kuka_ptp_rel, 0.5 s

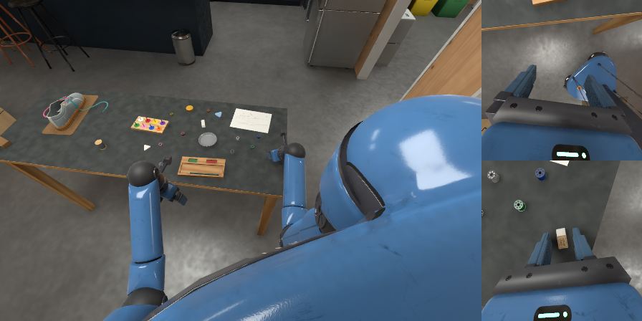R joints 40 1 94 16 -64 152, 485 -481 824, 55 -14 -82, -25 -97 0, 43. L joints -25 14 103 3 -108 150, 490 9 925, 12 -12 -99, -83 -56 -3, 94. Torso joints 711. Base. Camera 90 -38 1625, 47 -30 -83, -54 -84 0

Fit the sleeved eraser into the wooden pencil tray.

R: PTP_REL {A1 0.01, A2 0.13, A3 -0.14, A4 0.08, A5 -0.06, A6 -0.12}
R: GRIP(0.0)
